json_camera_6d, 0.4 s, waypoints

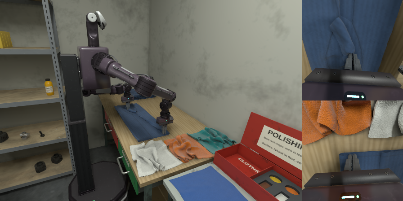R 92 227 1125, -3 94 33, -89 12 -44, 3. L -222 75 1498, -2 94 35, -90 14 -42, 3. Base. Camera 1441, 3 -94 -34
{"right": {"position": [0.092, 0.227, 1.125], "rotation": [0.452, 0.312, -0.836, -0.892, 0.123, -0.436], "gripper": 0.003}, "left": {"position": [-0.222, 0.075, 1.498], "rotation": [0.444, 0.319, -0.837, -0.896, 0.136, -0.423], "gripper": 0.003}, "base": [0.000, 0.000, 0.000]}

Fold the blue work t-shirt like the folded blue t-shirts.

{"right": {"position": [0.091, 0.230, 1.126], "rotation": [0.452, 0.312, -0.836, -0.892, 0.122, -0.436], "gripper": 0.002}, "left": {"position": [-0.223, 0.082, 1.500], "rotation": [0.443, 0.320, -0.837, -0.896, 0.120, -0.429], "gripper": 0.000}, "base": [0.000, 0.000, 0.000]}
